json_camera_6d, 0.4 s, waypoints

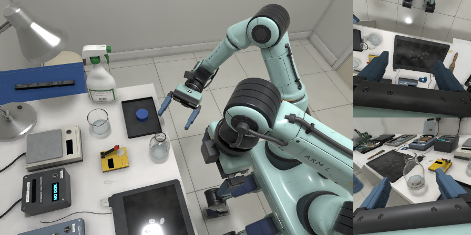R -9 5 829, -49 81 -33, -87 -45 20, 94. L 85 109 526, -10 55 83, 27 81 -51, 94. Camera 814, 10 -55 -83
{"right": {"position": [-0.009, 0.005, 0.829], "rotation": [-0.015, -0.384, -0.923, -0.870, -0.450, 0.201], "gripper": 0.094}, "left": {"position": [0.085, 0.109, 0.526], "rotation": [0.958, -0.174, 0.228, 0.270, 0.815, -0.513], "gripper": 0.094}}

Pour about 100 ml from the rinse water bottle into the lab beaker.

{"done": true}
